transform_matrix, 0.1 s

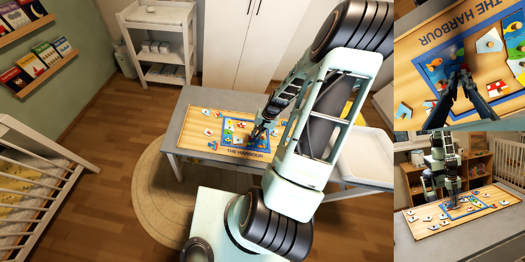R 476 -94 38, 0 0 -100, 19 98 0, 11. Base. Camera -11 149 727, 54 11 -83, 20 -98 0
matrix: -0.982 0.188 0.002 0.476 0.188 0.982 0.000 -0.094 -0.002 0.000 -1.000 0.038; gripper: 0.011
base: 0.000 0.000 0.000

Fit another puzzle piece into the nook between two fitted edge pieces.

matrix: -0.981 0.193 0.000 0.473 0.193 0.981 -0.001 -0.096 0.000 -0.001 -1.000 0.036; gripper: 0.000
